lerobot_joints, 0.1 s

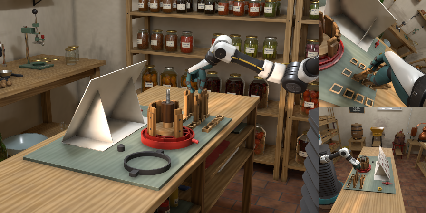R joints 24 48 87 36 -76 17, 513 -552 166, 0 0 -100, 94 -35 0, 16, tips 15 31 124, 23 62 125, 7 62 125, -10 41 66, -22 39 60. Torso joints 415. Base. Camera 473 1258 639, 10 -95 -29, -99 -11 0
{"j1.pos": 24.3, "j2.pos": 48.5, "j3.pos": 86.8, "j4.pos": 36.3, "j5.pos": -76.1, "j6.pos": 16.7, "grip.pos": 17, "thumb_x.pos": 14.7, "thumb_y.pos": 31.4, "thumb_z.pos": 124.5, "index_x.pos": 23.5, "index_y.pos": 62.2, "index_z.pos": 125.5, "middle_x.pos": 6.9, "middle_y.pos": 62.5, "middle_z.pos": 125.5, "ring_x.pos": -10.0, "ring_y.pos": 40.5, "ring_z.pos": 65.9, "little_x.pos": -21.6, "little_y.pos": 38.9, "little_z.pos": 59.6, "t1.pos": 414.6, "forward.pos": 0.0, "left.pos": 0.0, "turn_left.pos": 0.0}

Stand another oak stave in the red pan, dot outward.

{"j1.pos": 24.3, "j2.pos": 48.2, "j3.pos": 86.4, "j4.pos": 36.1, "j5.pos": -75.8, "j6.pos": 16.5, "grip.pos": 16, "thumb_x.pos": 14.7, "thumb_y.pos": 31.5, "thumb_z.pos": 124.5, "index_x.pos": 23.4, "index_y.pos": 62.2, "index_z.pos": 125.5, "middle_x.pos": 6.9, "middle_y.pos": 62.2, "middle_z.pos": 125.7, "ring_x.pos": -9.8, "ring_y.pos": 40.3, "ring_z.pos": 65.4, "little_x.pos": -21.4, "little_y.pos": 38.9, "little_z.pos": 59.7, "t1.pos": 414.6, "forward.pos": 0.0, "left.pos": -0.1, "turn_left.pos": 0.0}
